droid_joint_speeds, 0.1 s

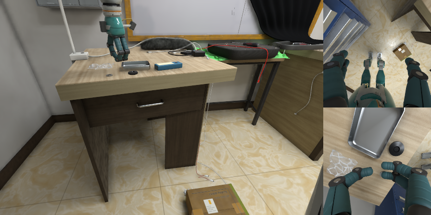R joints 116 16 111 60 92 77 -40, 642 -445 50, 11 -5 -99, -97 22 -12, 16, tips 0 -17 130, 12 16 131, -12 16 130. L joints 128 38 -68 87 -76 101 -10, 480 -22 249, 0 0 -100, 0 -100 0, 126, tips 0 75 145, 12 -74 147, -12 -74 147. Torso joints 380. Camera 149 -72 177, 52 -69 -50, -80 -60 0

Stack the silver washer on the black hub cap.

[0.00, -0.09, 0.01, -0.20, -0.13, 0.24, -0.28, 0.87, 0.000, 0.000, 0.000, 0.000, 0.000, 0.000, 0.000, 0.000, 0.000, 0.00, 0.00, 0.00, 0.01, 0.00, 0.00, 0.00, 0.00, 0.000, 0.000, 0.000, 0.000, 0.000, 0.000, 0.000, 0.000, 0.000, 0.000]
